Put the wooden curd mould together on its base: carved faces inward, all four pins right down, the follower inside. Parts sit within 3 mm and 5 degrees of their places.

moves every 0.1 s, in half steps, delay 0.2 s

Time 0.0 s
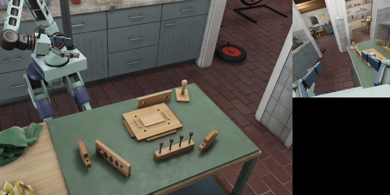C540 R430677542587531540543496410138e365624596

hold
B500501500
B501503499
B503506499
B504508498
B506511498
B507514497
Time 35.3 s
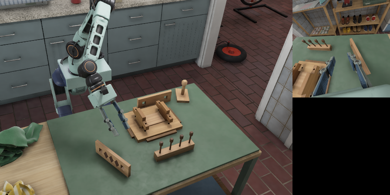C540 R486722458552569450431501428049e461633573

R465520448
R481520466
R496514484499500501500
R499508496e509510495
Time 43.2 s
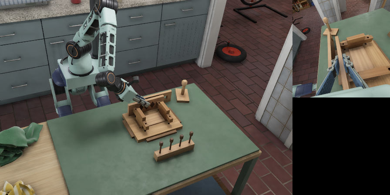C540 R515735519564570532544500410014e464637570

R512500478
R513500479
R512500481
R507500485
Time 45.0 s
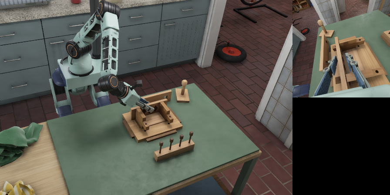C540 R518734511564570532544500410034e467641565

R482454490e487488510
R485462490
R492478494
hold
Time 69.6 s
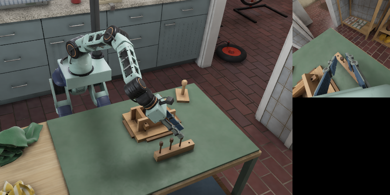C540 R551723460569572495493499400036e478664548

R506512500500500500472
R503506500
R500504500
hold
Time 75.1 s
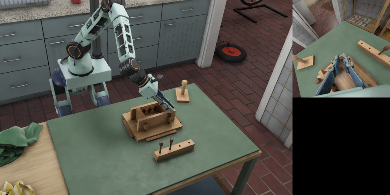C540 R543724499570571494493499400015e472638580

R500502500
hold
hold
R500502500500500500521
R500500500
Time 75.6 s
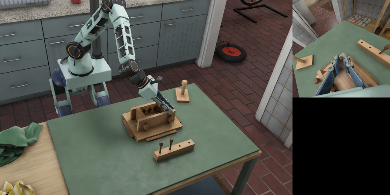C540 R543725499570571494493499400015e472638579

R500498500
R500496500
R500494500
R500490500
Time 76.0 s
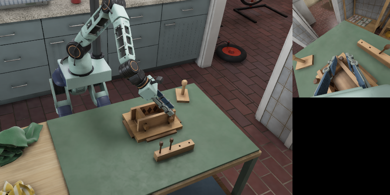C540 R543725499570571494493499400036e472638579

R494480500
R487474501
R484474501
R487476501
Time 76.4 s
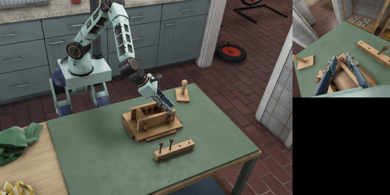C540 R542722499570571494493499400036e471637580

R494486500
hold
hold
hold
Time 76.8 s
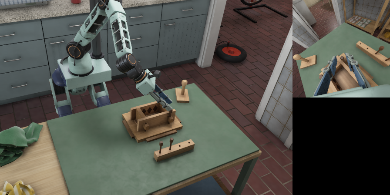C540 R540718499570571494493499400036e468635581

R498490477
R497482453
R496486424e527536450
R497492404e530550430
R495498390e524558414
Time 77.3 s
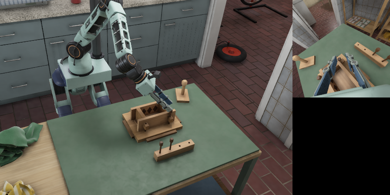C540 R539716494570571494493499400036e469636578

R493500391500500500500
R494504395
R498508402
R501514425
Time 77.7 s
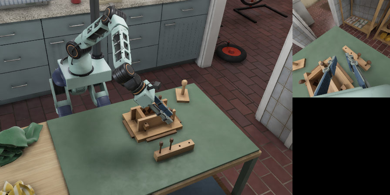C540 R538715472569572495493500400036e474649560

R504518452
R506512478
R504506493
hold
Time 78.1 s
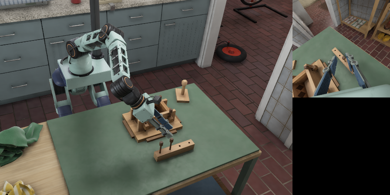C540 R538718455569572496494500400036e472661545

R500502500
hold
hold
hold
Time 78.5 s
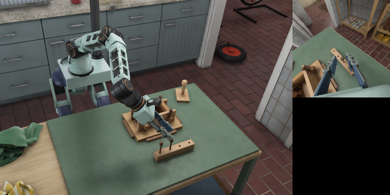C540 R538719455569572495493499400036e472662544

R506518500
R511534500
R514540500
R510534502e514516500
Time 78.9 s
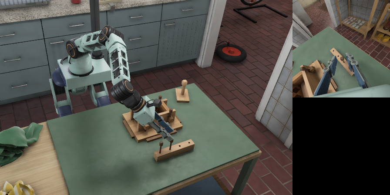C540 R539721455569572495493499400036e472662544

R506522500
R504512499500500500472
R501506499
R500504500
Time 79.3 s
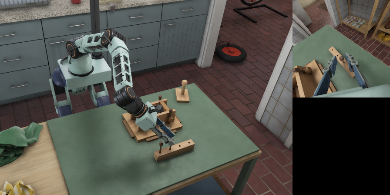C540 R541727455570572495493499400034e474666543

hold
hold
hold
hold
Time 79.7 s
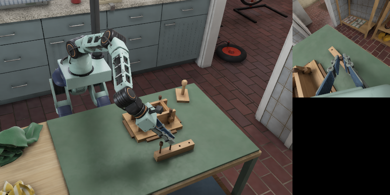C540 R541728455570572495493499400015e474666543

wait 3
R500484500
R500468500
R500460500
R500458500
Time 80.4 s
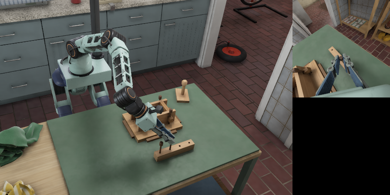C540 R541726454570572495493499400015e474665544

R500444500
R497430503
R491416511
R482408522e487462524
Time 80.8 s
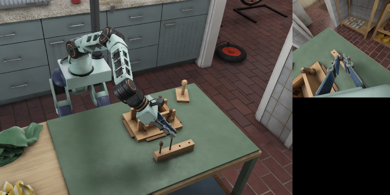C540 R541715455570572495493499400015e471662544

R469412543500500500500e490444545
R459426558
R447446572
R443466579
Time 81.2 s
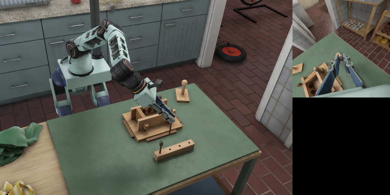C540 R537698460570571494493499400015e469654550

R440480585
R437490587e458438584
R437498587e451446579
R437506587
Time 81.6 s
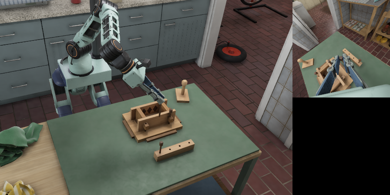C540 R525689477570571493492499400015e463637568

R435512586
R438522583
R446536576
R453548564
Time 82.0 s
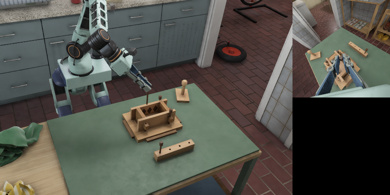C540 R510690498570571494492499400015e442623588

R469546540
R485542519
R497526506
R500512500
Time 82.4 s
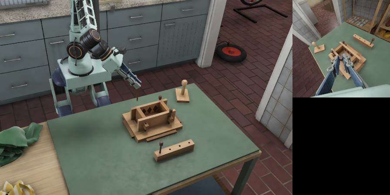C540 R502700510570571494492499400015e430620593

R500504500
hold
hold
hold
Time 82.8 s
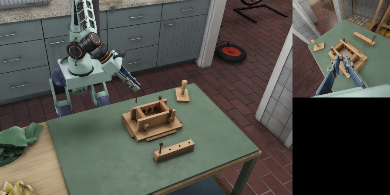C540 R502702510570572495493500400015e431620592

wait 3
R500520500
R500538500
R503538497
R503530494
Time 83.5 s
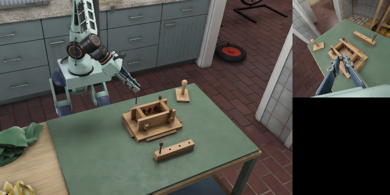C540 R502707510570572495493500400015e434620591

R502522496e528506495
R500514500
R501510501
R500510500
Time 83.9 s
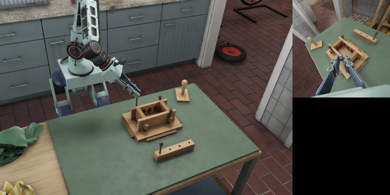C540 R502712509570572495493500400015e439622590

hold
hold
R500500500
hold
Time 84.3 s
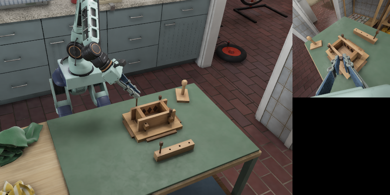C540 R502713509570572494493499400015e440622590

R500502500
R500512500
R500522500
R500528500
R500528500
R500528500
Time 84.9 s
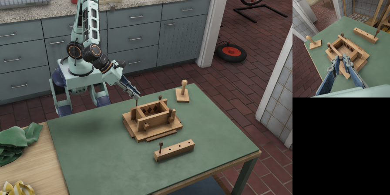C540 R502716509570572495493500400015e443623588

R500528500
R500528500
R500526500
R500518500
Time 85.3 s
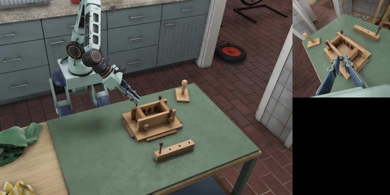C540 R502722509570572494493499400015e447624586

R500510500
R500506500
hold
hold
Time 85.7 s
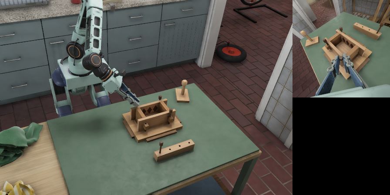C540 R502726509570572494493499400015e449625585

R500500500500500500521
hold
R500498500
R500496500
